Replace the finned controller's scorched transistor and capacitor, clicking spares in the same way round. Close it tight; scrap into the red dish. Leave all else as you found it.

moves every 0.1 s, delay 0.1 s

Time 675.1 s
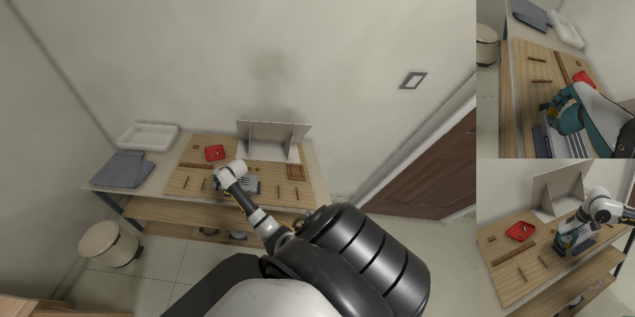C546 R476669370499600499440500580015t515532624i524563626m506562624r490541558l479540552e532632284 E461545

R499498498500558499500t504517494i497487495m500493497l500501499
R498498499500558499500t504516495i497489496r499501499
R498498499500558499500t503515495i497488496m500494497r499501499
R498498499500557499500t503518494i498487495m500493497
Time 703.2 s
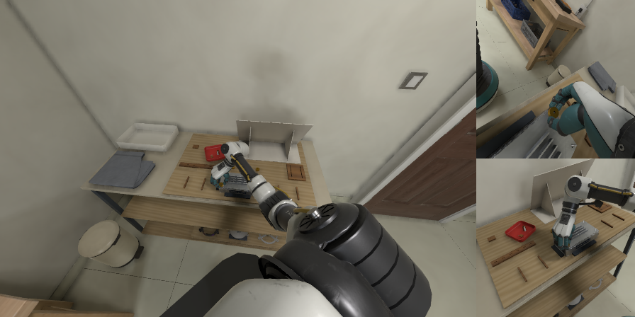C546 R476670370501600499403501477016t514531624i524562625m506564625r491540565l479539558e529619309 E461545

R500498498501558500500t504529487r500500497
R499498498501558500500t504529487i497482493m499482492r500500497l501501497
R499498498501556500500
R499498499501556500500t504528488i497483494m500484493r499500497l500500498
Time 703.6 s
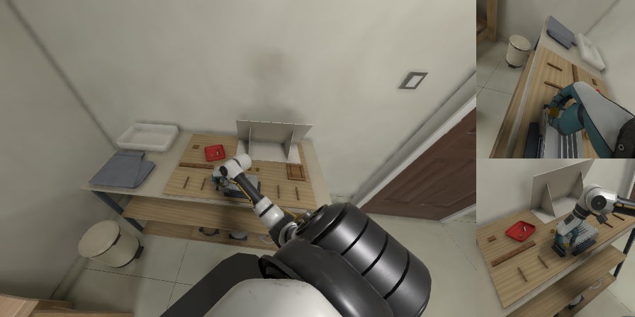C546 R476670370500600499420501560014t514533623i523561625m504563624r491540561l480540554e534630288 E461545

R500498499501557499500t504526489i498484494m501486494l500500498
R500498499501558499500t504524491i498485495m501487495r500501497
R500498499500557499500t503522492i497486495m501488495r500501498l500501498
R499498499500558499500t503520493i497487496m500489496
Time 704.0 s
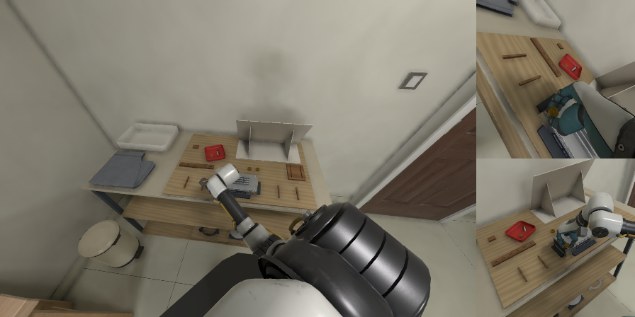C546 R476670370499600499476500597014t515533623i525561625m505563625r490540558l479540553e523633279 E461545

R499498499500558498500t502518494i497489496m500490496r499501499l500501499
R499498499500558498500t502517494i498490496m500491496l500501499
R499498499500558498500t502515495m500492497r500501499
R500498499500558499500i498490497r500502499
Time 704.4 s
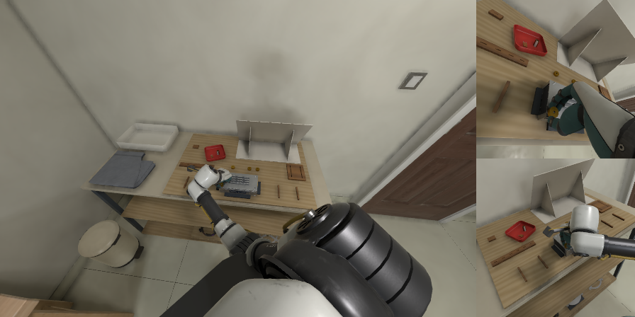C546 R476670370499600499553501585015t515532624i524561625m506562625r490541557l478541551e506630279 E461545

R500498499500558499500t503519493i497489496m500490496
R500498498500555500500t503522492i497488496m500489495
R500497498500538499500i497487495
Rt503523491
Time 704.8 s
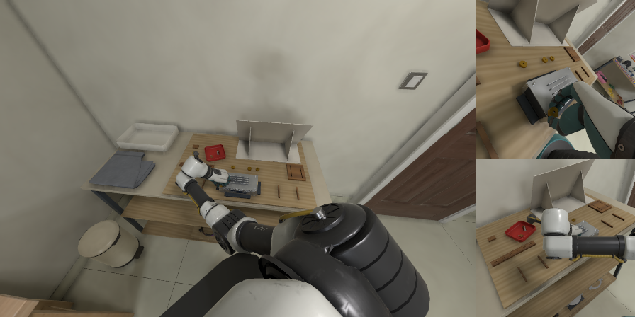C546 R476670370500600500597500526015t515532624i524561625m506562625r490543556l478541551e494620293 E461545

R500497498500504500500t503521493i498488496
Rt503518493i498489496m500491496l500501500
Rt503519493
R500498499500498500500t501511497i498494498m500495498
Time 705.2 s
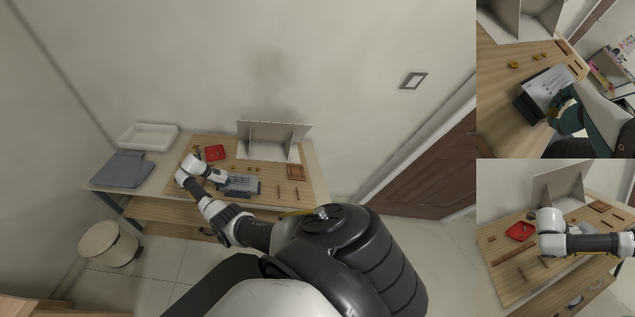C546 R476670370501600500598500518015t515532624i525561625m506562625r490543556l478542551e492617296 E461545

R499498499500496500500t500501500i500499500m500499500l500499500
R499498499500486500500t500498500i500502500m500502500
R499498499500466501500t500497500i500504500m500504500
R500498498500449501500t500494500i499507500m500506500r500499502l501500501
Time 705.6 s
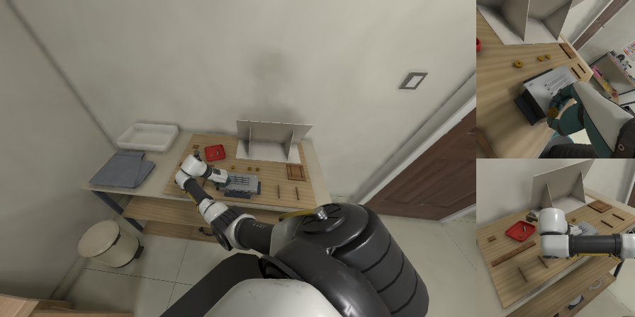C546 R476670370501600499595500530019t515530624i525563625m506565625r490543556l478541551e492618295 E461545

R501498497500442500500t500494500i499507500m500506500r500497503l501499504
R501498498501442500500t500496500i500504500m500503500r500498506l501499503
R501499499501441500500i500501500r500500504l501498505
R500499499501441501500r500500503l500500503
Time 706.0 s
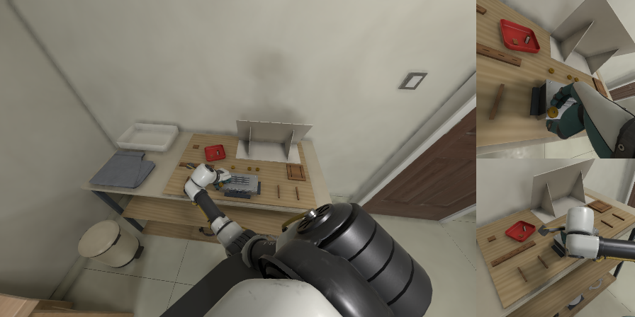C546 R476670370501600499537501593031t515524624i524570625m506570625r490541561l479540555e507630279 E461545

R500498499501441501500r500500502l500500503
R500498499500442501500r500500502l500500502
R500498500500442501500r500500502
R500498500500443501500r500500502l500500501
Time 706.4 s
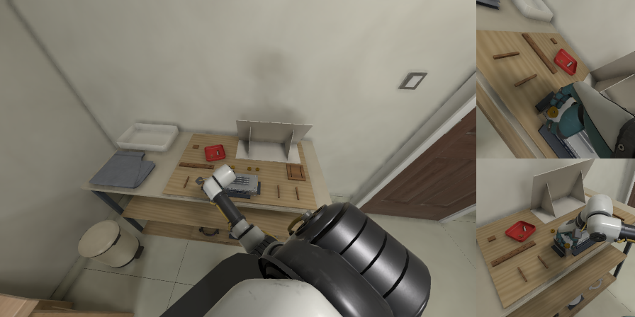C546 R476670370501600499469501595031t515523624i524569625m506570625r490541563l478540558e520633278 E461545

R500498500500443501500r500500502l500500501
R500498499499444501500
R499498500499443501500r500499501
R499498500499442501500
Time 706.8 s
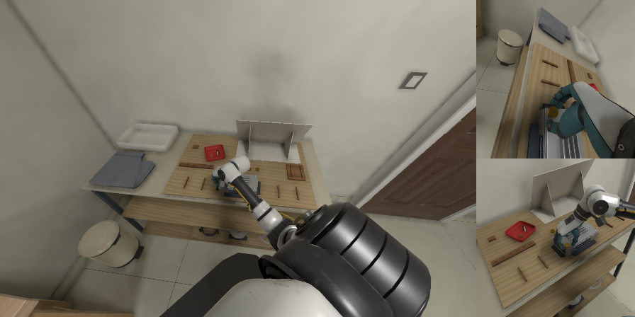C546 R476670370501600500411501545031t515523624i524569625m506570625r490541566l478539559e535630290 E461545

R499498500499441501500l501500501
R500497500499441501500
R499497500499441501500
R499497499499448501500
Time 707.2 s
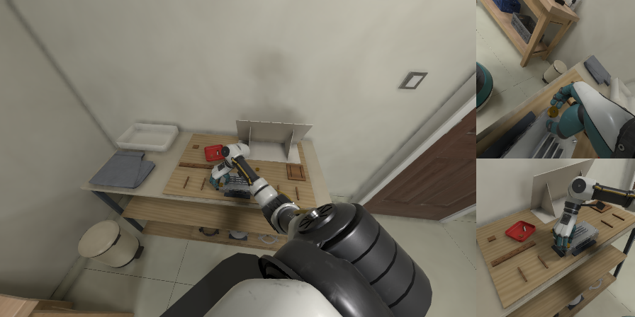C546 R476670370501600501409501458031t515523624i524569625m506570625r490540566l479539560e527618310 E461545

R499497498498467500500
R500497498499487500500
hold
R501497498500500500500
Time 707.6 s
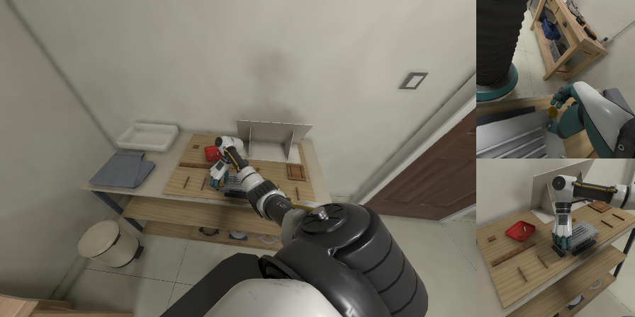C546 R476670370500600500425500434031t515523624i524569625m506570625r490540566l479539560e519613315 E461545

Rt500501500i500498500m500498500
Rt500509500i500495500m500495500
R499498499500502499500i500495500
R500498499500503500500t500503500i500495500m500495500
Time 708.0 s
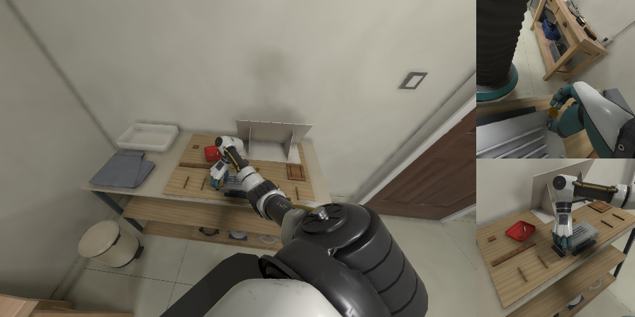C546 R476669370500600500425500434023t515528624i524566625m506567625r490540566l479539560e519613315 E461545

R500498498500504500500t500498500i500495500m500495500
R501498498500506500500t500501500i500499500m501500500
R501498498500510500500t501510498i499496499m500498499r500501498l500500498
R501499499500523500500t502517495i498493497m500495497r500500497
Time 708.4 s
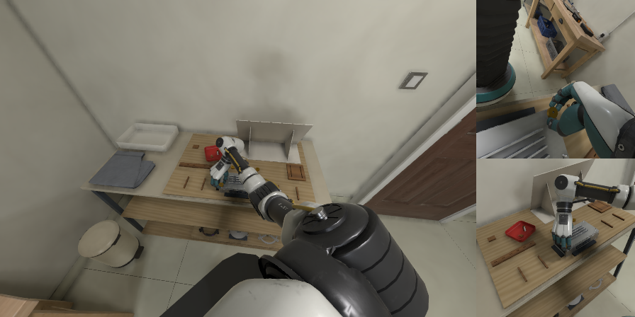C546 R476669370500600500420500439020t514529624i524564626m506564625r490540566l479539560e521614315 E461545

R500499498500538500500t502518494i498490496m499491496r500500497l501500497
R500498498501549500500t503518494i498489496m500490496r500500497
R500498497501553500500m500491497r500500497l501500498
R499498498500553500500r500500497l500500498
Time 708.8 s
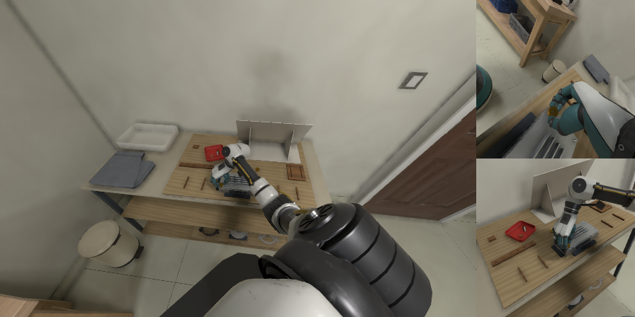C546 R476670370501600500401501488016t514532624i524563625m506563624r490540562l479540557e532621306 E461545

R499498498500553500500r500500497l500500498
R499498498501553500500
R499498498501554500500r500501497l500501498
R499498498501554500500
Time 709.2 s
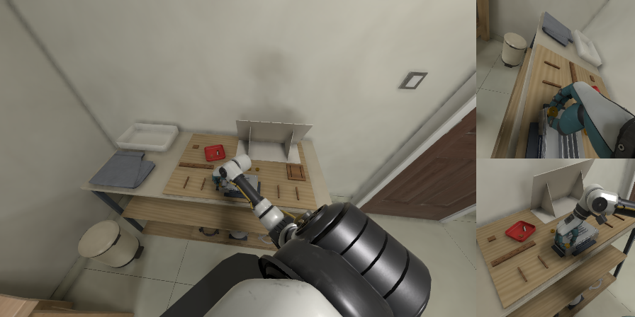C546 R476670370500600499418501557016t514532624i524563625m506563625r490540559l479540554e536629291 E461545

R498498498501553499500
R498498499501545499500r499501499l500501498
R498498499501534499500
R499498499500526499500
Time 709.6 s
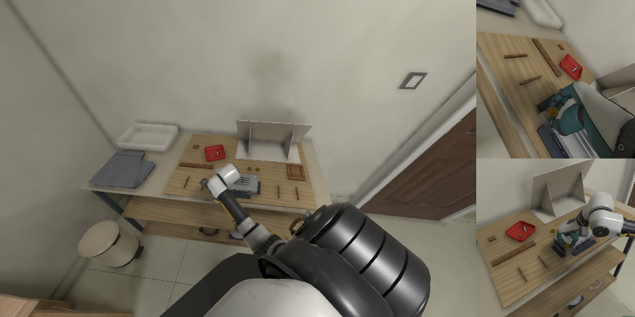C546 R476669370499600500475500597016t512531624i524562625m507563625r490541557l478541552e522633277 E461545

R500498499500523498500t507518495i499491498m499490496r500501499
R500498499500523499500
R500498499500523499500
R500498499500523499500
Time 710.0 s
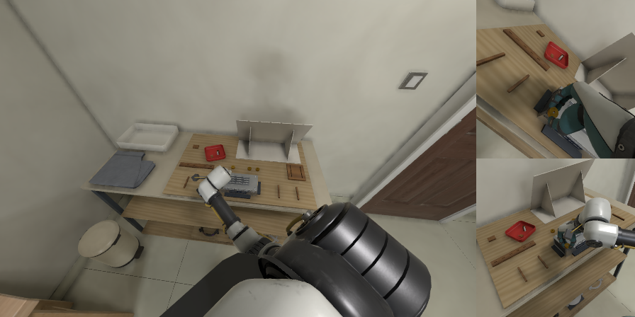C546 R476669370500600500502500600016t513532624i524561625m506564625r490542556l478541551e516633276 E461545

R500498499500523499500
R500498499500523499500
R500498499500523500500
R500498499500523500500t508516495i497493497r500501499
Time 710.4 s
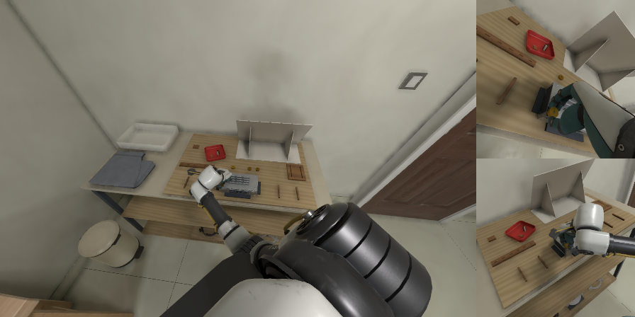C546 R476669370500600499533501594015t512532624i525561625m506563625r490542556l478541551e509631277 E461545

R501498499500523500500m500491496
R501498499500523499500t509515495i498494498
R501498499500523499500t509517495i498493498m500490496
R500498498500523499500t509518494
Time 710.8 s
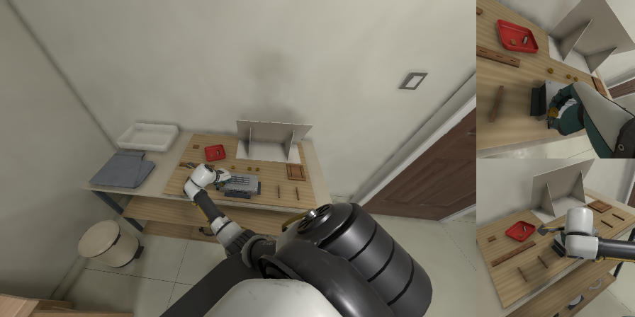C546 R476669370500600500560500580015t512532624i525561625m506563625r490543556l478541551e503628281 E461545

R501498498500523500500t510519494
R501498498500517500500t510518494m499489495
hold
Ri498491497m499492496
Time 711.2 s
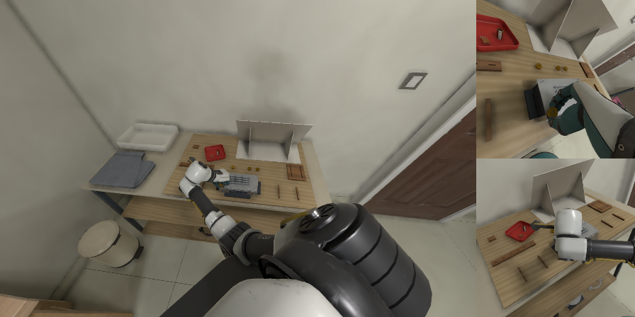C546 R476669370500600500579500561016t513531624i524562625m506562625r490543556l478541551e498625285 E461545

hold
hold
R499499500500513500500t510520493i498490496
R499499500500526500500
R499498500500532500500t511521492m500491496
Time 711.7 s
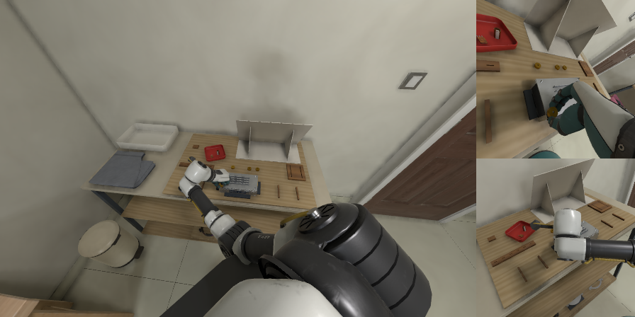C546 R476669370500600500582500557016t512531624i524562625m506562624r490543556l478541551e497624287 E461545

R499498500500531500500t511523491i497488496m500490496
R500498500500521499500t512524490i496486495
Rt506525490i496486495m500489495
Rm500488495
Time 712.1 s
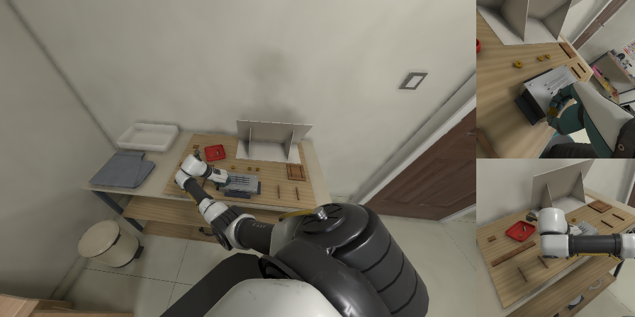C546 R476669370501600500597500522015t517533624i525562625m506562624r490543556l478541551e492617295 E461545

hold
R501498497500501500500
hold
Rt506524491i498488496m499489496
R500498498500499500500t503512496i499494498m500494498
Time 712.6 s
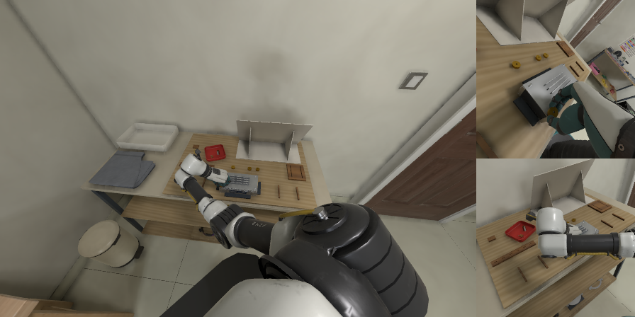C546 R476669370501600500598499521015t516532624i524562625m506562624r490543556l478541551e492617296 E461545

R500498498500497500500t501500500i499500500m501500500
R500499498500489500500t500498500i499502500m501502500
R500499498500478500500t500496500i499504500m500504500
R500499498500469500500t500494500i500506500m500507500r500499502l500499501
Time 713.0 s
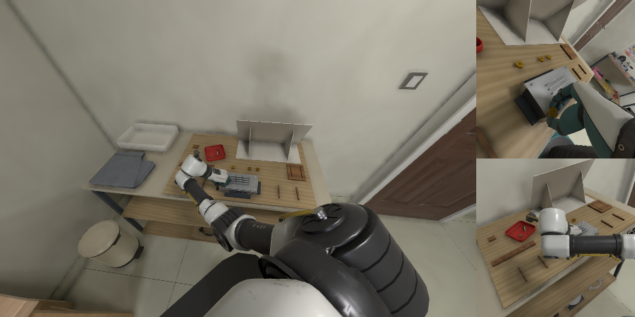C546 R476669370501600500595499530019t516530624i524564625m506564625r490543556l478541551e493618294 E461545

R500498498500465500500t499493500i500507500m500507500r500498506l501497503
R500498498500472500500t499496500i500504500m500503500r500499504l501498505
R500498498500485500500i500501500r500499503
Rr500499505l500500502
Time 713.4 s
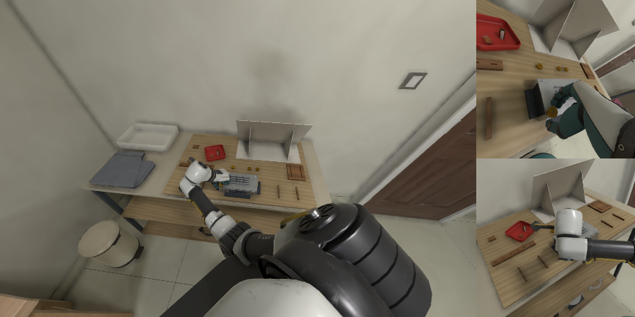C546 R476669370501600499574500567032t515523624i524570625m506570625r490541561l479539555e499625285 E461545

Rl500500502
Rr500500504
R500498499501500500500l500500502
R500498499
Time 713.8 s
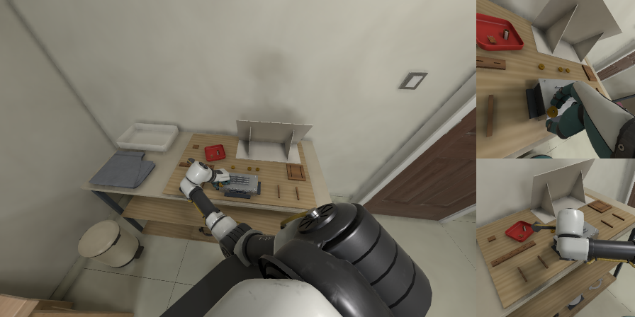C546 R476669370501600499574500567032t515523624i524570625m506570625r490540565l478539557e499626285 E461545

Rt500510500i500496500m500491500l500500502
hold
Rt500504500i500495500m500496500
Rt500498500i500495500m500501500
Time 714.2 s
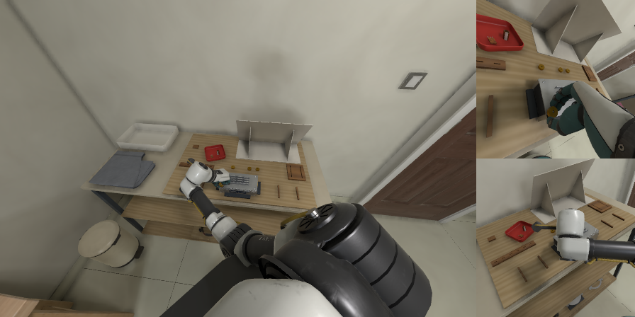C546 R476669370501600500574500567020t515530624i524566625m506564625r490540566l478539559e499626284 E461545

Ri500495500
Rt500506498i499498499m500497499
Rt502519494i498493497m500491497r500500498l501501498
Rt502521494i498492497m500490497r500500497
Rt502521493i499490497m499490496l501501497
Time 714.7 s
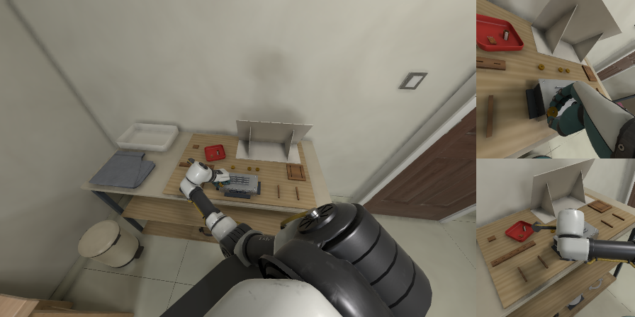C546 R476669370501600500574500567017t515531623i523564625m506563625r490540565l479540558e499626284 E461545

Rt503522492i499489496m499489495r500500497
Ri498488496m499488495r500500497l500500498
Rr500500497l500500498
Rr500500497l500500498
R500498499500502500500t505527489i498486495m500487494l500501498
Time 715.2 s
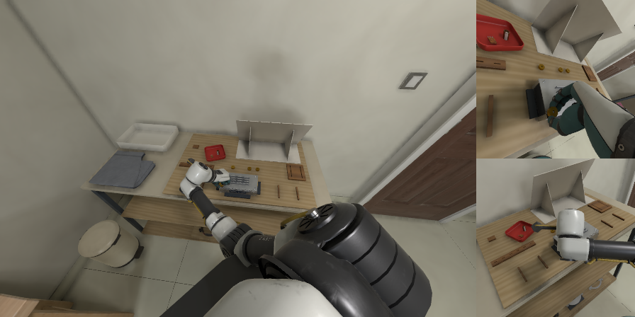C546 R476669370501600500574500567016t514532624i524563625m506562625r490540560l479540555e499626284 E461545

R500499499500512501500t505530487i498484495m500485493r500501497l500501498
R500499500500524501500t505531486i498484494m500484493l500501498
R500499500500531500500l500501498
R500499499500531500500t508530487i497486495r499501499
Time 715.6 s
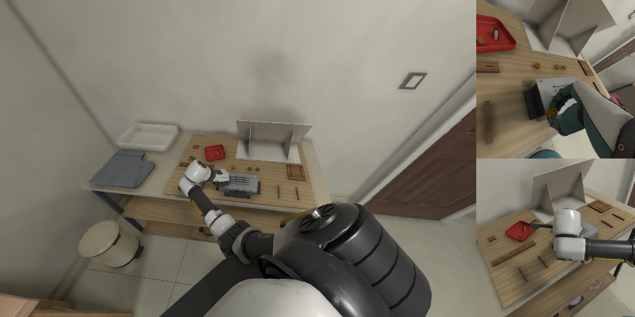C546 R476669370500600500584500555015t512532623i524562625m507563625r490541557l478541552e497624288 E461545

R500499499500521500500t511528488i497489496m498485493
Rt513526490i497491497m498486494r500501499
Rt513524491i498493497m498487494r500501499
Rt509522492i498494498m499486494
